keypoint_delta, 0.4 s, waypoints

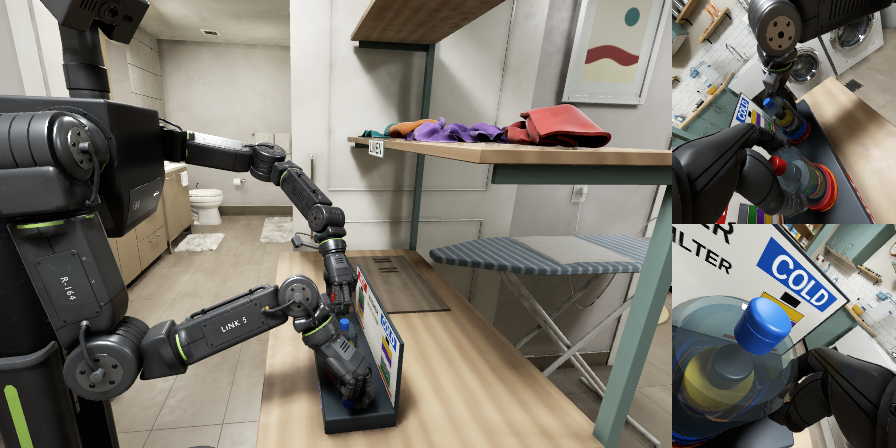R 36 440 463, 0 100 0, 90 0 -43, 19, tips 14 23 104, 21 54 106, 6 56 106, -9 36 47, -18 35 43. L 7 376 658, 0 100 0, -38 0 92, 50, tips 13 -8 105, 20 -71 105, 5 -70 105, -8 -36 47, -18 -35 43. Base. Camera 493, 1 27 96, 100 -2 0

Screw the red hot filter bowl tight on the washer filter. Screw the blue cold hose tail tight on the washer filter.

R498499500492500492507500508t500497500i500502500m500502500r501499500l500500500 L499499501481500496516501506t500503500i500497500m500498500r500501500l500501500 B500500500
